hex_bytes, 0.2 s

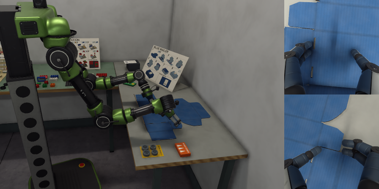R 219 778 1151, 45 86 24, 50 -3 -86, 45, tips 0 -32 130, 12 30 131, -12 30 131. L 110 792 1362, 41 90 12, 21 3 -98, 99, tips 0 58 145, 12 -57 147, -12 -60 145. Base. Camera 1613, 2 46 89, 100 -4 0

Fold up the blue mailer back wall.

82F8568A6900567A49A4E80080080080080080080080080080380180580080080038B800800800800800800800800800800800800
